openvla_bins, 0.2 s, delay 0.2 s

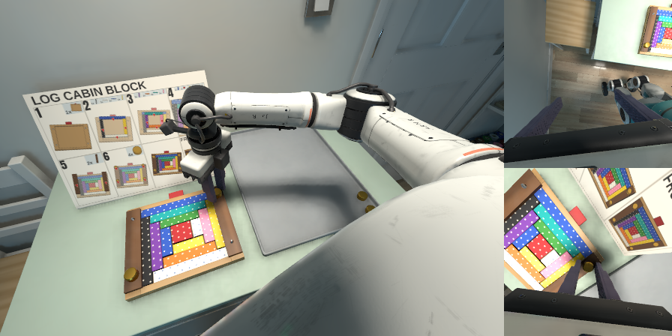R -96 63 585, 0 67 75, 44 -67 60, 35. L -439 256 62, 0 67 74, 82 -42 38, 128. Base. Head -34 48. Camera 524, 0 -67 -74

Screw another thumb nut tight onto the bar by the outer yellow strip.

128 128 128 129 73 67 69 128 128 128 128 128 128 255 128 128 128 128 128
